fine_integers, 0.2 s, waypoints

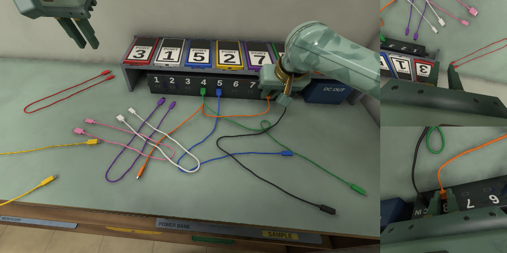R 641 -191 864, 38 0 -93, -1 100 0, 15. L 583 281 1033, 26 0 -97, 0 100 0, 21. Base. Head 6 52. Camera 203 7 1230, 62 6 -78, 10 -100 0
64051,-19077,86356,-195,27538,12,1478,58252,28145,103259,46,28819,8,2083,0,0,0,979,9001

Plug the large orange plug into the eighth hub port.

63912,-19095,86384,-179,27378,32,2578,58220,28151,103271,-90,28823,35,2083,-11,-5,-3,1008,9012
